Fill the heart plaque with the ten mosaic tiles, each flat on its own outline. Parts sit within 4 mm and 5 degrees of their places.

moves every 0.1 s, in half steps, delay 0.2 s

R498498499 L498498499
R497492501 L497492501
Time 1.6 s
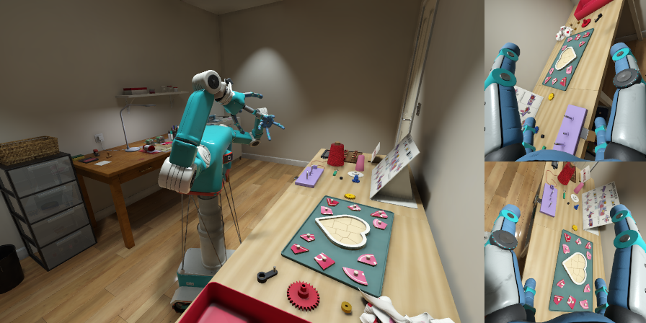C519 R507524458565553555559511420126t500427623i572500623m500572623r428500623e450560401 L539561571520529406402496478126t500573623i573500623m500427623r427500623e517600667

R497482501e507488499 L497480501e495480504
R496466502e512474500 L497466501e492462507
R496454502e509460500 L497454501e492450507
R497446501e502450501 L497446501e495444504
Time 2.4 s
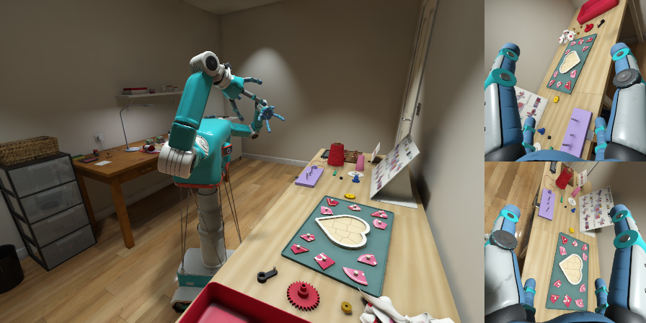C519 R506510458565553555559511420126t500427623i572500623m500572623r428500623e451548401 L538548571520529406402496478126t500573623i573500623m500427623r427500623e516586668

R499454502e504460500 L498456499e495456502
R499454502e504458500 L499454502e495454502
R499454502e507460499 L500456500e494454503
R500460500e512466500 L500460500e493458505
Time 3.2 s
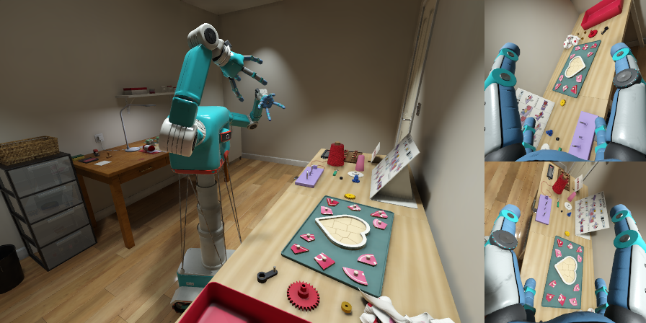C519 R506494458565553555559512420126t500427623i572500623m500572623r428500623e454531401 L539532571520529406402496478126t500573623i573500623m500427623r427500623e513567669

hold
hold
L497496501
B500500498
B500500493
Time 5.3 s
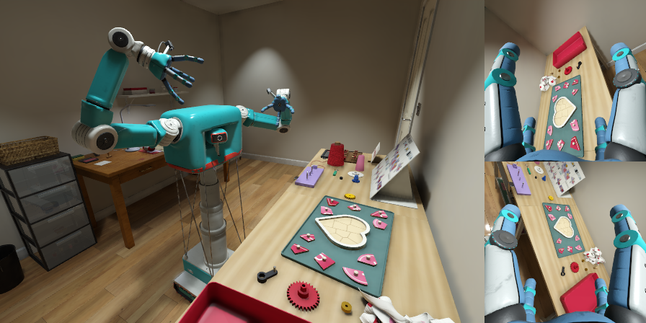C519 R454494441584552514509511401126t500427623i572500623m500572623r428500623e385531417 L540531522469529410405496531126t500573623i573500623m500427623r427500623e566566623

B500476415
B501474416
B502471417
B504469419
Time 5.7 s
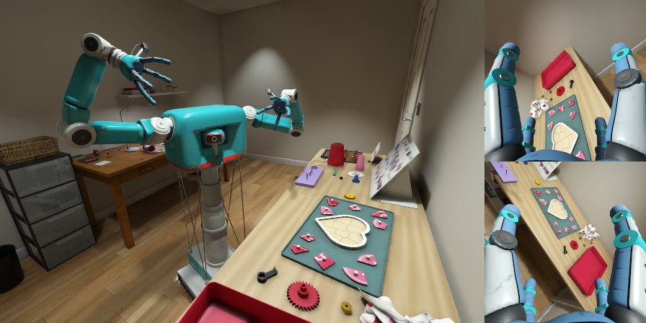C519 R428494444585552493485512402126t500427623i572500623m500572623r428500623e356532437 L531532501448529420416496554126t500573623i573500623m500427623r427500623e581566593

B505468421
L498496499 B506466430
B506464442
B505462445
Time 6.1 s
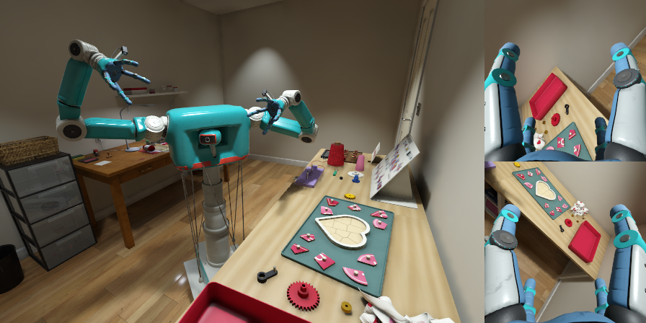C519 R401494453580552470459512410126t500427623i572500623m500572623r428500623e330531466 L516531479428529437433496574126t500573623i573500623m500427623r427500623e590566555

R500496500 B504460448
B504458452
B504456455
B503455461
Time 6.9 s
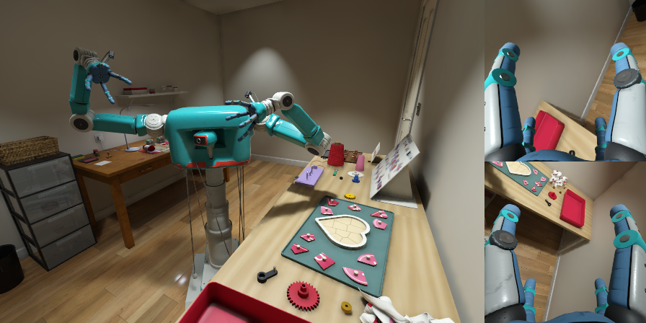C519 R373494472564552443429512431126t500427623i572500623m500572623r428500623e310531513 L489531456410529468465496594126t500573623i573500623m500427623r427500623e584566498

R500498500 B500448485
B500447497
L503498502 B499447499
hold
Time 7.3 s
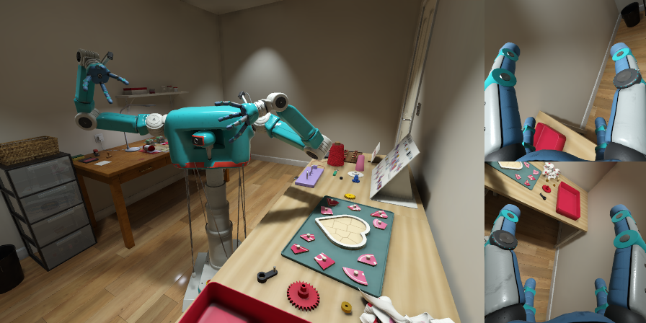C519 R368494477559552438424512437126t500427623i572500623m500572623r428500623e309531525 L482531452408530475473496596126t500573623i573500623m500427623r427500623e580566483

B502446506
B512447511
B524447530
R502502485 L501502489 B535449546
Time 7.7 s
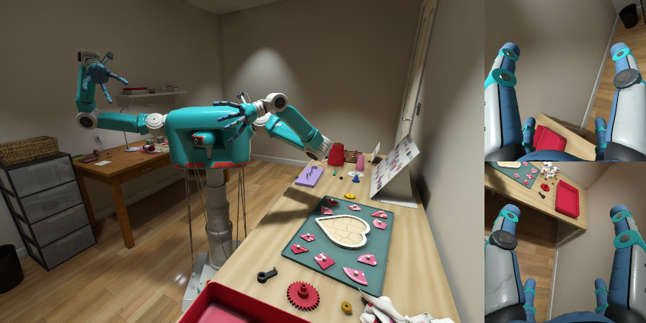C519 R366494479557552437422511439126t500427623i572500623m500572623r428500623e308531527 L480531450407529477475496597126t500573623i573500623m500427623r427500623e579566480

R504500489 B544451559
R501498498500498500500 B552453567
L500498500 B557456571
R502498497 B562458575
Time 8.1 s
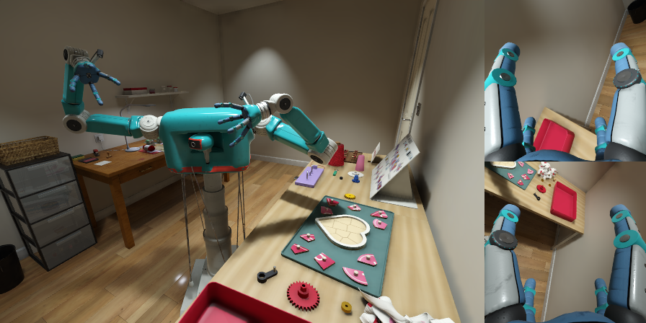C519 R369494455561552440426512434126t500427623i572500623m500572623r428500623e308531506 L485531434409529472469496595126t500573623i573500623m500427623r427500623e580566470

B563460577
B563463576
L501498503 B559466571
B554468567
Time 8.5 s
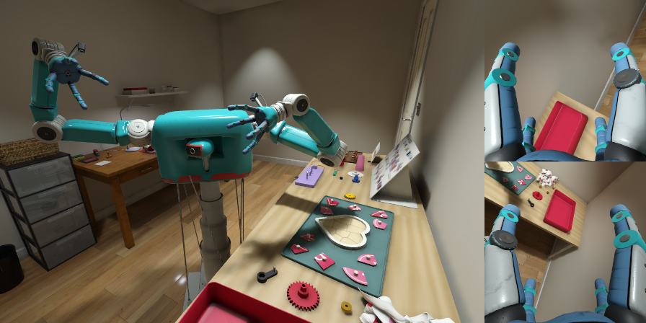C519 R380494419569552449435512425126t500427623i572500623m500572623r428500623e312531463 L497531413413529460457496590126t500573623i573500623m500427623r427500623e587566461

B547470562
R500496504 B538472555
B527473546
L498494508 B515474538
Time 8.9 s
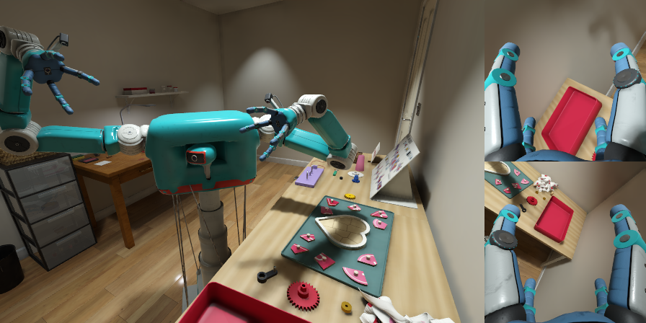C519 R392494390574553457444512418126t500427623i572500623m500572623r428500623e321531424 L509532397418530451448496585126t500573623i573500623m500427623r427500623e594566455

hold
R498498508
hold
hold
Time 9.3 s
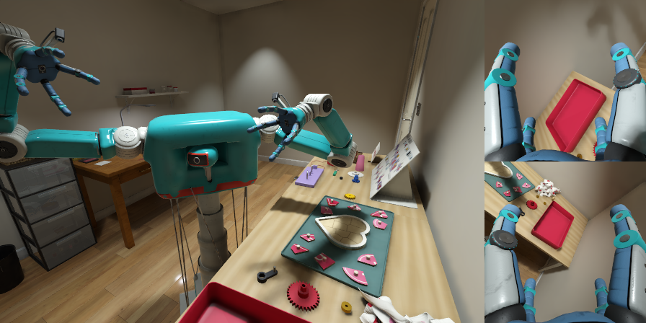C519 R399494381577552463450512414126t500427623i572500623m500572623r428500623e326531407 L515531397422529445441496581126t500573623i573500623m500427623r427500623e596566459

L498498499
hold
hold
hold
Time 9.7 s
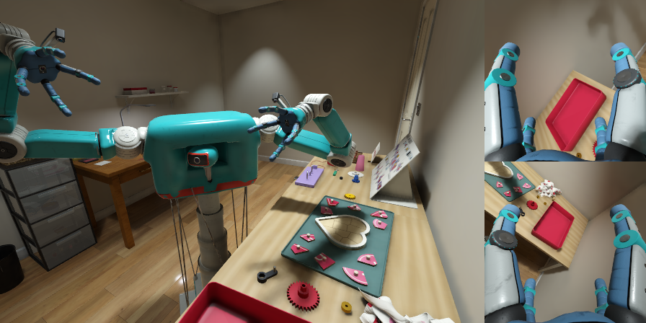C519 R399494381577552463450512414126t500427623i572500623m500572623r428500623e327531406 L515532397422530445441496581126t500573623i573500623m500427623r427500623e596566460

L501506498504500498500t500496500i496500500m500504500r504500500 B500500500
L500516496506498497500t500488500i488500500m500512500r512500500
L500528491508496493500t500488500i488500500m500512500r512500500
L502538488512496491500t500490500i489500500m500511500r511500500
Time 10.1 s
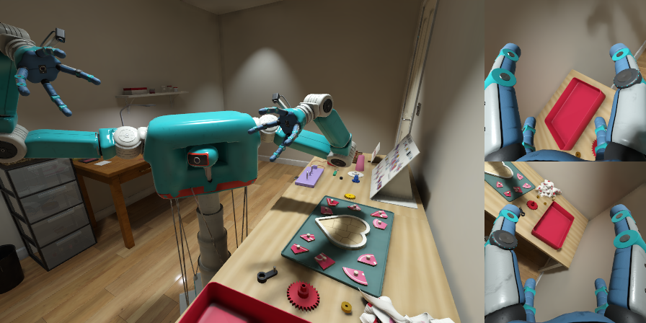C519 R399494381577552463450512414126t500427623i572500623m500572623r428500623e327531406 L516533396422531445441495581126t500570623i570500623m500430623r430500623e596566460

L505548487516496488500t500493500i489500500m500511500r511500500
L505558487520494486500t500495500i489500500m500511500r511500500
L507566488521494484500t500495500i489500500m500511500r511500500
L509566489521494484500t500495500i489500500m500511500r511500500
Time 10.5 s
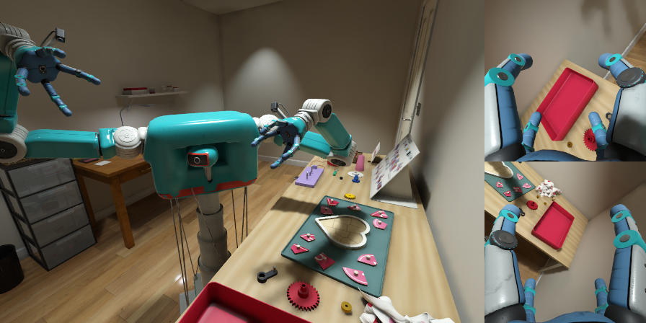C519 R399494381577552463450512414126t500427623i572500623m500572623r428500623e327531406 L516542393427542446438492578099t500557624i556500624m500444624r444500624e596566460

L512568491516492484500t500493500i489500500m500511500r511500500
L512570495509492484500t500492500i488500500m500512500r512500500
L513570498502492485500t500491500i488500500m500512500r512500500
L514570499495492484500t500491500i488500500m500512500r512500500
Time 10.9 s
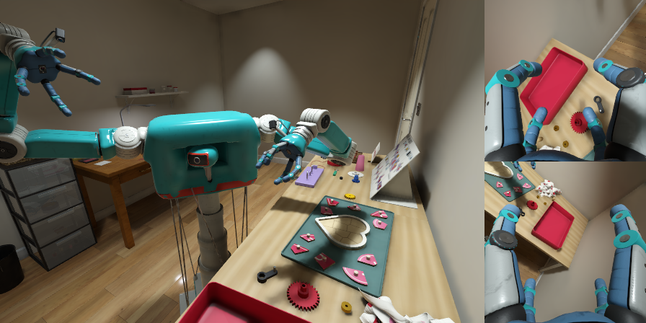C519 R399494381577552463450512414126t500427623i572500623m500572623r428500623e327531406 L518556391434555449434489574083t500552624i545500624m500455624r455500624e596565461

L517568503494490483500t500491500i487500500m500513500r513500500
L518568508494490483500t500488500i487500500m500513500r513500500
L520566509494488483500t500487500i489500500m500511500r511500500
L522568510495488481500t500487499i494500499m500506499r506500499
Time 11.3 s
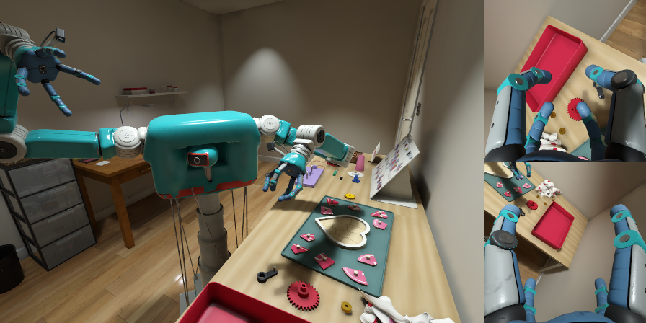C519 R399494381577552463450512414126t500427623i572500623m500572623r428500623e327531406 L522573391446562444428500569055t500540624i529500624m500471624r471500624e597570466

L521564512499488481500t500487499i496500499m500504499r504500499
L522558515505488482500t500493497i488500495m500512495r512500495
L522550515518488485500t500498500i498500500m500502500r502500500
L520546514529488485500t500497499i496500498m500504498r504500498
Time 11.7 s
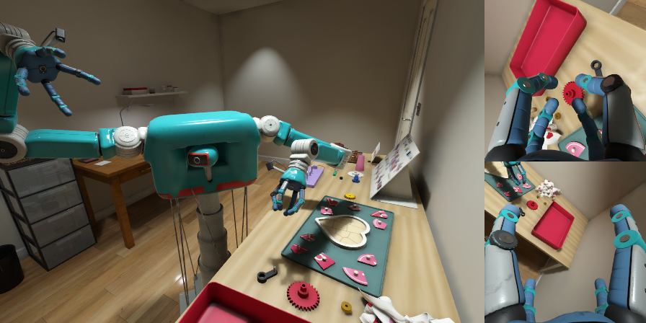C519 R399494381577552463450512414126t500427623i572500623m500572623r428500623e327531406 L527588393460568438423511563031t500524623i521500623m500479623r479500623e597574473

L518542513534488485500t500488496i486500493m500514493r514500493
L519542515534490485500t500498501i502500501m500498501r498500501
L521542519534490485500t500495498i492500497m500508497r508500497
L524540518534490485500t500504503i510500505m500490505r490500505
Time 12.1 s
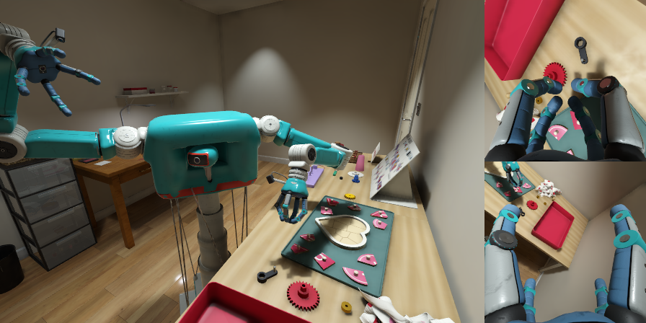C519 R399494381577552463450512414126t500427623i572500623m500572623r428500623e327531406 L532599396473583451419508557013t500516620i511500619m500489619r489500619e597573471

L524540518534492485500t500503502
L523538520534494485500
L525536521532494484500
L525534521529494485500
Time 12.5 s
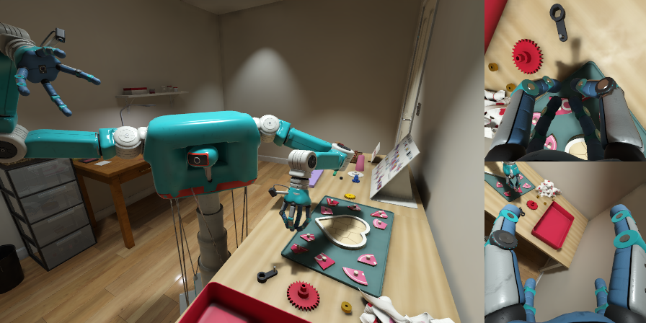C519 R399494381577552463450512414126t500427623i572500623m500572623r428500623e327531406 L537608400486595472416503553022t500519623i517500623m500483623r483500623e596572465

L521528519528494488500i501500500m500499500r499500500
L518524517524496491500
L514516512517498491500
L510510510510498494500
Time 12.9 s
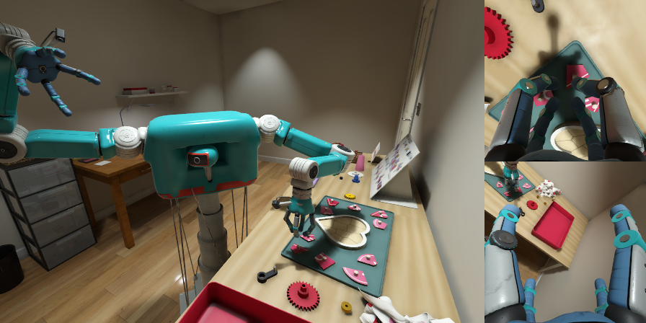C519 R399494381577552463450512414126t500427623i572500623m500572623r428500623e327531406 L543616405496600493413500550026t500520623i519500623m500481623r481500623e594572461

L505504507506498497500
L501500503503500499500
hold
hold
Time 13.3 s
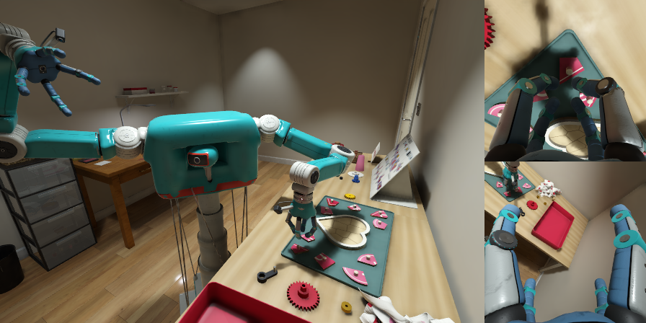C519 R399494381577552463450512414126t500427623i572500623m500572623r428500623e327531406 L545618407500600500413500549026t500520623i520500623m500480623r480500623e593572459

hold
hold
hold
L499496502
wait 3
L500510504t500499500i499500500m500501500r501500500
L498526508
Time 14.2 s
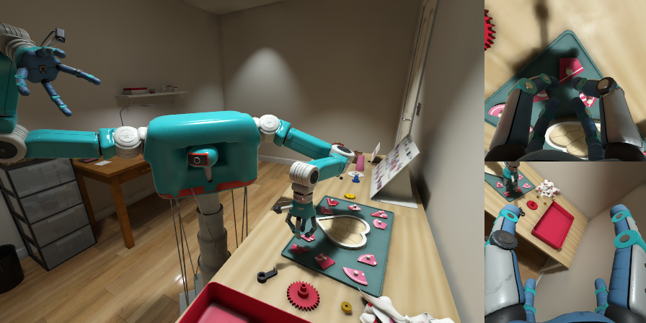C519 R399494381577552463450512414126t500427623i572500623m500572623r428500623e327531406 L544618406500600500413500549026t500520623i520500623m500480623r480500623e593572459

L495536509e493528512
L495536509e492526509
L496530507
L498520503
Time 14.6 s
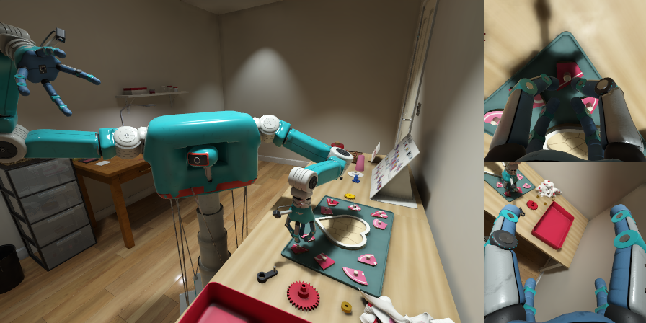C519 R399494381577552463450512414126t500427623i572500623m500572623r428500623e327531406 L544624408500600500413500549024t500519623i519500623m500481623r481500623e593575460

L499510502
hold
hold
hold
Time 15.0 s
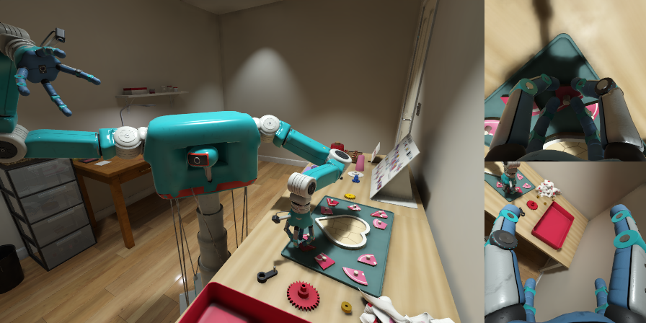C519 R399494381577552463450512414126t500427623i572500623m500572623r428500623e327531406 L544628408500600500413500549024t500519623i519500623m500481623r481500623e592578462

L507476504
L517460507
L525474509
L526500510
L525512509
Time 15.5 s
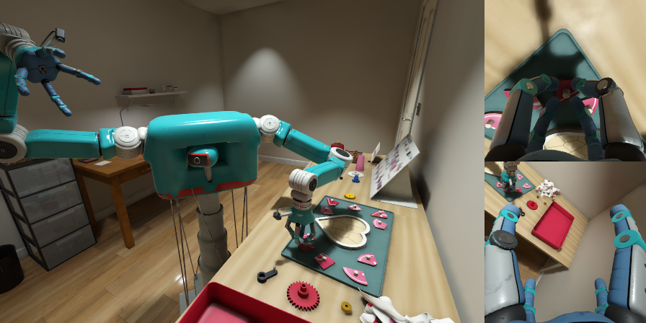C519 R399494381577552463450512414126t500427623i572500623m500572623r428500623e327531406 L545625409500600500413500549024t500519623i519500623m500481623r481500623e593575462

L519512506
L511508504
hold
hold
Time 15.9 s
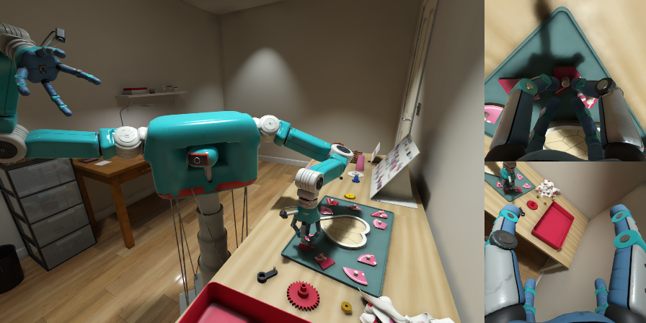C519 R399494381577552463450512414126t500427623i572500623m500572623r428500623e327531406 L550626410500600500413500549024t500519623i519500623m500481623r481500623e596574467

hold
L499508502
L498520503t500495500i496500500m500504500r504500500
L499526502i495500500m500505500r505500500
L499524502t500494500i495500500m500505500r505500500
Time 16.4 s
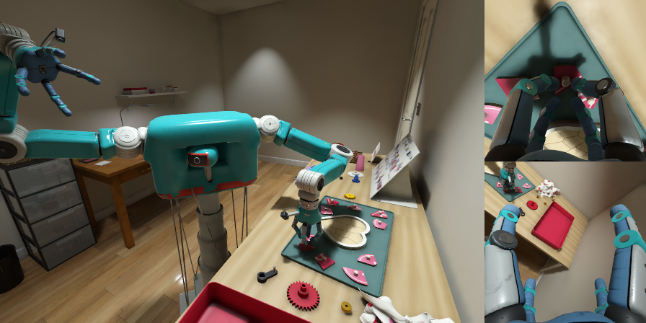C519 R399494381577552463450512414126t500427623i572500623m500572623r428500623e327531406 L551627411500600500413500549024t500519623i519500623m500481623r481500623e596574467

L499516502t500494500i494500500m500506500r506500500
L499508502t500495500i494500500m500506500r506500500
Lt500494500i494500500m500506500r506500500
Lt500499500m500501500r506500500
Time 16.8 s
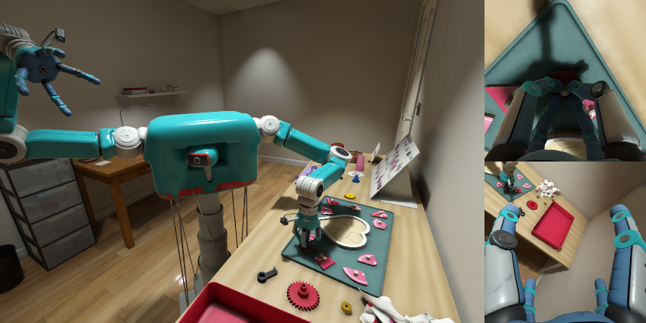C519 R399494381577552463450512414126t500427623i572500623m500572623r428500623e327531406 L551632411500600500413500549013t500513623i514500623m500486623r486500623e595577468

Lt500497498i495500497m500505497r505500497
L500500500t500493496i490500494m500511494r509500494
L500498500t500493496r509500494
L500488500m500510495
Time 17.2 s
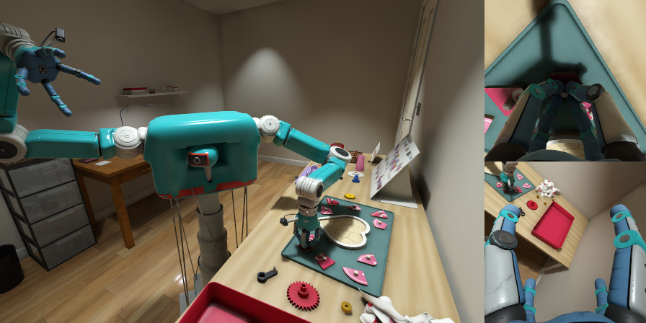C519 R399494381577552463450512414126t500427623i572500623m500572623r428500623e327531406 L550633411500600500413500549009t500510624i511500624m500488624r489500625e595577468

L502474501498498499500
L506462506498484499500
L514454512500468500500
L524458518500446500500
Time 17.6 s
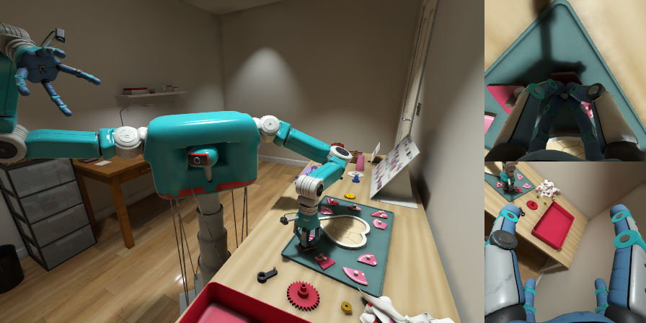C519 R399494381577552463450512414126t500427623i572500623m500572623r428500623e327531406 L551631411500600500413500549007t500510623i511500623m500489624r490500623e595576468

L532468525500428500500
L539484529500414500500
L542494531500404500500e510500552
L543498534500398500500
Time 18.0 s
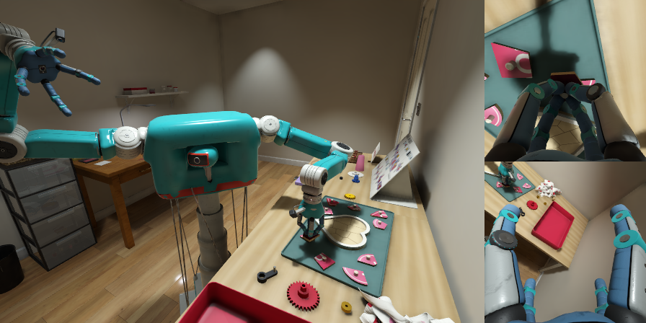C519 R399494381577552463450512414126t500427623i572500623m500572623r428500623e327531406 L555623414500600500401500514007t500510623i511500623m500489624r490500623e598572473

L545498535500398500500
L546498533500398500500
L546498533500398500500
L546498533499398497500
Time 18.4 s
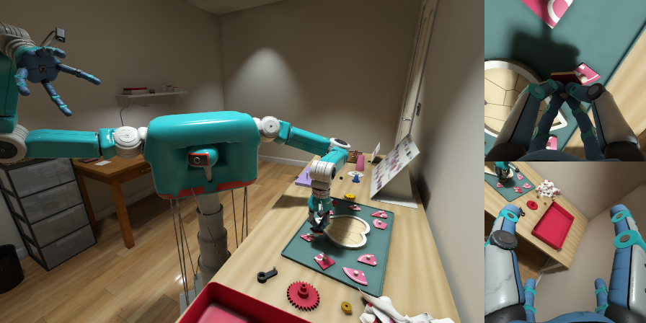C519 R399494381577552463451512414126t500427623i572500623m500572623r428500623e327531406 L565622421500600500417500445007t500510623i511500623m500489624r490500623e600571484

L544498532499398497500
L540504532500406500500
L535512527500418500500e497500542
L528514520500438500500e494508531
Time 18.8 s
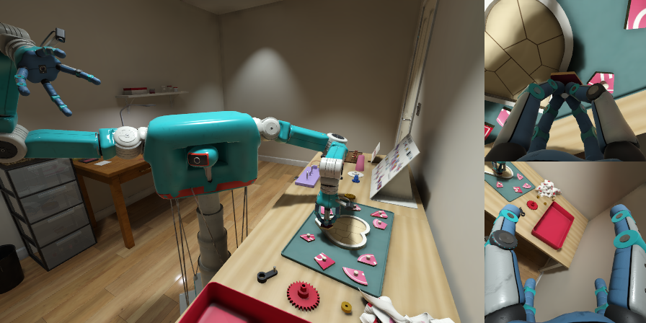C519 R399494381577552463451512414126t500427623i572500623m500572623r428500623e327531406 L574622428501600500477500403007t500510623i511500623m500489624r490500623e601567495

L519514515500456500500
L509508508500478500500
hold
hold
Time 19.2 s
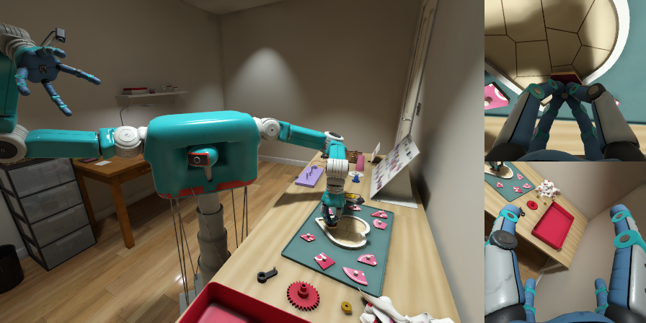C519 R399494381577552463451512414126t500427623i572500623m500572623r428500623e327531406 L580625432500600500525500403007t500510623i511500623m500489624r490500623e600568502

hold
L499504502500498500500
L497510501
L497514501
L498512499
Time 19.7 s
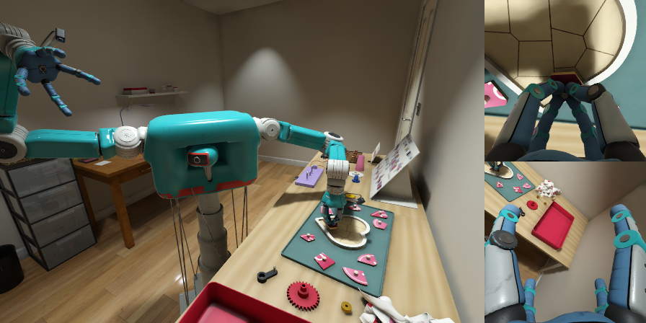C519 R399494381577552463450512414126t500427623i572500623m500572623r428500623e327531406 L581626432500600500528500404007t500510623i511500623m500489624r490500623e600568502

L500510500
L500508500
hold
L499500502
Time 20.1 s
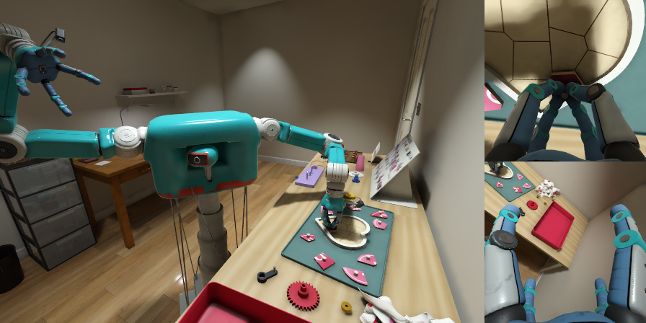C519 R399494381577552463450512414126t500427623i572500623m500572623r428500623e327531406 L580629432500600500529500404007t500510623i511500623m500489624r490500623e600570502

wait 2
L499498502
L496500502
L496502502
L499504502t500496498i493500497m500507497r506500497
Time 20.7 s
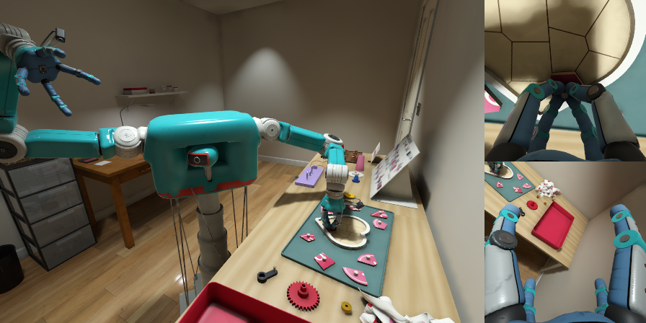C519 R399494381577552463450512414126t500427623i572500623m500572623r428500623e327531406 L580630432500600500529500404007t500510623i511500623m500489624r490500623e599571502

Lt500499499i498500499m500503499r502500499
L500498500t500501500i501500500m500499500r499500500
Lt500502500i502500500m500498500r498500500
Lt500503500i503500500m500497500r497500500
Lt500504500i504500500m500496500r496500500
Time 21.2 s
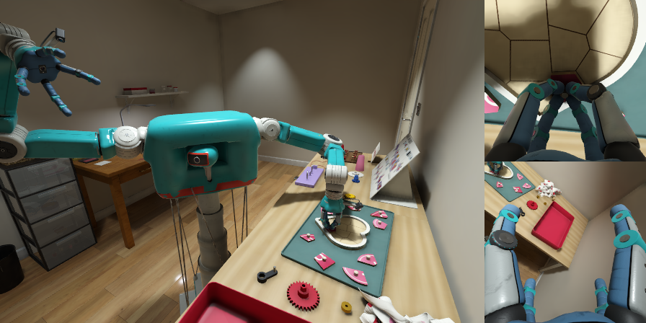C519 R399494381577552463450512414126t500427623i572500623m500572623r428500623e327531406 L580631433500600500529500404010t500511623i512500624m500488624r488500624e599571502

Lt500505500i504500500m500496500r495500500
Lr497500500
hold
hold
hold
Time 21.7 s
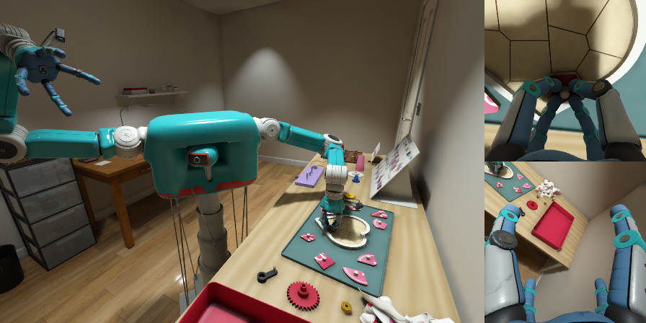C519 R399494381577552463450512414126t500427623i572500623m500572623r428500623e327531406 L580631433500600500529500404019t500516623i516500624m500483624r484500623e599571502

hold
L500494500
L500484500
L501472503t500502500i502500500m500498500r498500500
L505462515500504500500
L513458533500508500500
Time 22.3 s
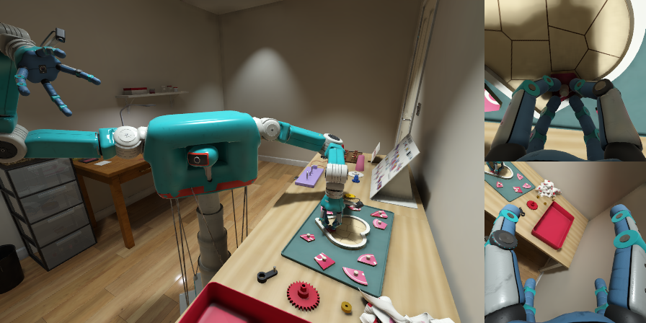C519 R399494381577552463450512414126t500427623i572500623m500572623r428500623e327531406 L580629432500600500529500404020t500517623i517500624m500483624r484500623e599570502

L524470555500514500500
L531488571500518500500
L534496577500520500500e490424570
L533498579500522500500e479456578
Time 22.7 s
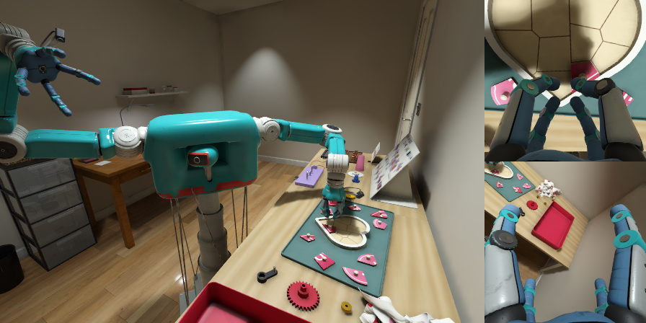C519 R399494381577552463451512414126t500427623i572500623m500572623r428500623e327531406 L584622441500600500521500402024t500519623i518500624m500481624r482500623e601560509

L534498582500522500500e464506592
L536498590501522498500e453524600
L541498594501522498500e449512590
L541498594503524499500e448500583
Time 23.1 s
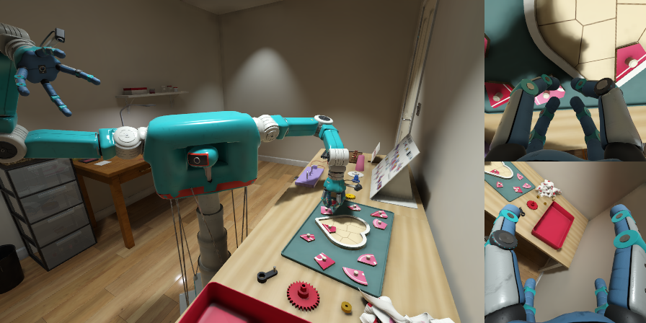C519 R399494381577552463451512414126t500427623i572500623m500572623r428500623e327531406 L590622455500600499507499400024t500519623i518500624m500481624r482500623e596552526

L537500588503524499500e449500574
L534502582500522500500e444518567
L527510566500516500500e449536549
L520522550502512501500e460546530
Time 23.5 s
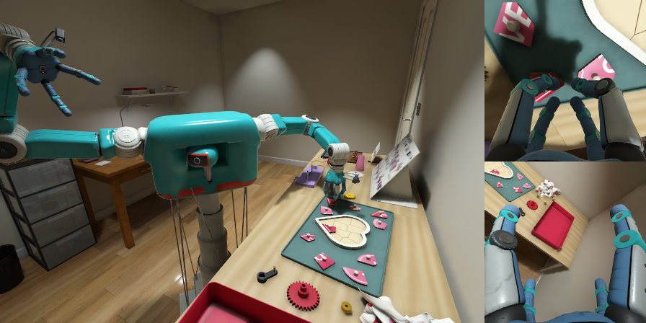C519 R399494381577552463450512414126t500427623i572500623m500572623r428500623e327531406 L599623476500600500488500401024t500519623i518500624m500481624r482500623e585554544

L510520527502508501500e477536512
L504508509
hold
hold
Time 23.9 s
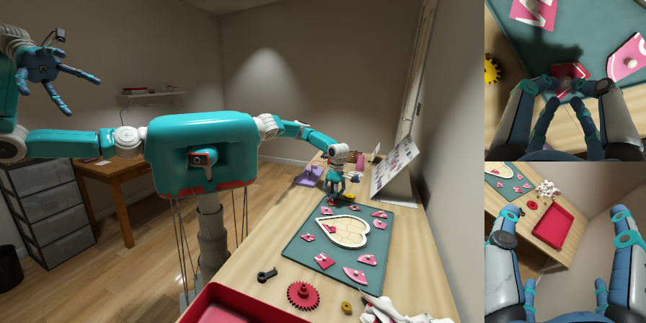C519 R399494381577552463451512414126t500427623i572500623m500572623r428500623e327531406 L603626485500600500481500402024t500519623i518500624m500481624r482500623e576561552

L497510498
L493522496t500495500i495500500m500506500r505500500
L493526496501500498500t500494500i494500500r506500500
L497524498i494500499m500507499
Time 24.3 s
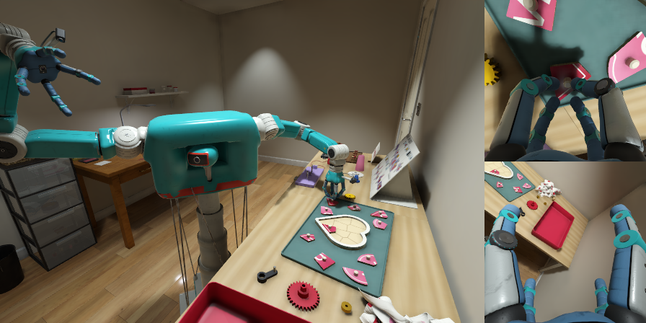C519 R399494381577552463450512414126t500427623i572500623m500572623r428500623e327531406 L603627485500600500480500402024t500519623i518500624m500481624r482500623e576562552

L498518499t500494499i493500499m500507499r506500499
L500510500t500494499i494500499m500507499r506500499
Lt500495500i495500500r506500500
Lt500499499i497500498m500504498r504500498
